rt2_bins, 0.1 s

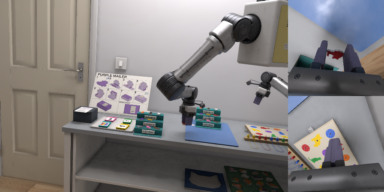R 307 -327 936, 23 15 -96, 53 -85 -1, 0. L 335 206 834, 0 -1 -100, -98 20 -1, 36. Base. Camera -807 1118 1250, 86 -47 -19, -46 -88 7

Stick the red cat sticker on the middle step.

0 128 128 128 128 128 128 253 130 140 131 129 129 96 158 128 128 128
